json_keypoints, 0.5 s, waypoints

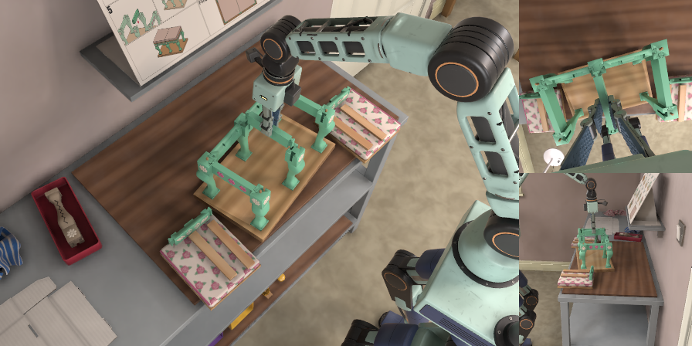R 573 -4 1004, 6 0 -100, -1 -100 0, 14. Base. Camera 204 609 1966, 28 -44 -85, -82 -57 2
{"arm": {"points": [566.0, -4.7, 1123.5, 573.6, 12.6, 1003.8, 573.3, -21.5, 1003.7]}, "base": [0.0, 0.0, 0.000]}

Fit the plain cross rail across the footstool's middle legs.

{"arm": {"points": [562.4, -4.5, 1115.7, 570.0, 5.8, 996.0, 569.8, -14.2, 995.9]}}
